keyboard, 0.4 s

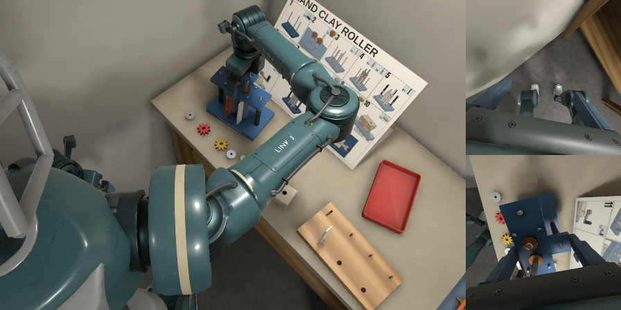R 54 835 634, 1 100 0, 59 0 81, 90. L -349 960 378, 2 99 17, 99 1 -13, 110. Base. Camera 981, 3 89 45, 100 -3 0

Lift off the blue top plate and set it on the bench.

R> d1 r27 x8
